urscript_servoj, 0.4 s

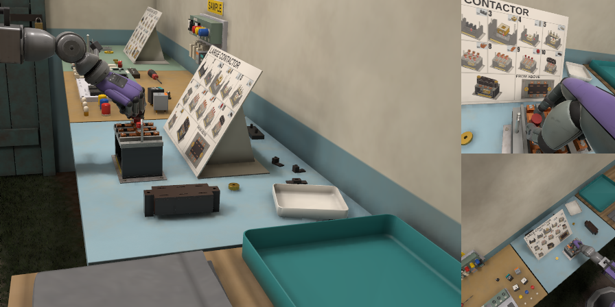R joints -27 86 29 -4 -42 44, 630 314 127, 6 42 -90, 99 -12 1, 1, tips 17 33 121, 16 64 122, 7 33 70, -8 29 64, -17 31 56. Torso joints 683. Base. Camera 958 -906 479, -6 94 -34, 99 8 5
servoj([-0.4633, 1.5073, 0.029, -0.0755, -0.7332, 0.7672])
rq_move(253)
set_thumb([0.017, 0.033, 0.121])
set_index([0.016, 0.064, 0.122])
set_middle([0.007, 0.033, 0.070])
set_ring([-0.008, 0.029, 0.064])
set_little([-0.017, 0.031, 0.056])
set_torso([0.683])
set_base([0.000, 0.000, 0.0000])

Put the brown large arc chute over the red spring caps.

rq_move(226)
set_thumb([0.015, 0.026, 0.121])
set_index([0.015, 0.069, 0.123])
set_middle([0.006, 0.035, 0.084])
set_ring([-0.008, 0.031, 0.076])
set_little([-0.018, 0.033, 0.067])
set_base([0.000, 0.000, 0.0001])
